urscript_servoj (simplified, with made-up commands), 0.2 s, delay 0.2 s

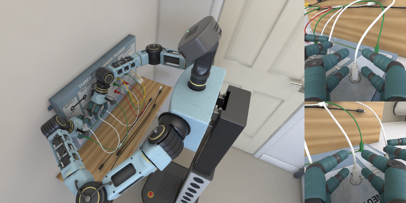R joints 83 10 -87 81 88 -64 -19, 492 118 251, 8 44 -90, 3 90 44, 21, tips 19 -19 131, 19 18 131, -19 19 131, -19 -19 131. L joints 46 58 -44 98 99 -78 -61, 495 207 251, 6 -59 -81, 0 81 -59, 20, tips 19 18 131, 19 -18 131, -19 -19 131, -19 19 131. Torso joints 798. Base. Camera 2 545 1016, 26 -62 -74, -90 -43 5
right: servoj([1.4445, 0.1785, -1.5260, 1.4059, 1.5291, -1.1166, -0.3237])
right: rq_move(208)
right: set_thumb([0.019, -0.019, 0.131])
right: set_index([0.019, 0.018, 0.131])
right: set_middle([-0.019, 0.019, 0.131])
right: set_ring([-0.019, -0.019, 0.131])
left: servoj([0.8097, 1.0131, -0.7663, 1.7065, 1.7305, -1.3663, -1.0602])
left: rq_move(209)
left: set_thumb([0.019, 0.018, 0.131])
left: set_index([0.019, -0.018, 0.131])
left: set_middle([-0.019, -0.019, 0.131])
left: set_ring([-0.019, 0.019, 0.131])
set_torso([0.798])
set_base([0.000, 0.000, 0.0000])

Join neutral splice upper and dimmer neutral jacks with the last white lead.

right: servoj([1.4509, 0.1867, -1.5218, 1.4192, 1.5321, -1.1231, -0.3176])
right: rq_move(207)
right: set_thumb([0.019, -0.019, 0.132])
right: set_middle([-0.019, 0.019, 0.132])
right: set_ring([-0.019, -0.018, 0.131])
left: servoj([0.8076, 1.0270, -0.7591, 1.7193, 1.7399, -1.3697, -1.0576])
left: rq_move(208)
left: set_index([0.019, -0.018, 0.132])
set_base([0.000, 0.000, -0.0002])
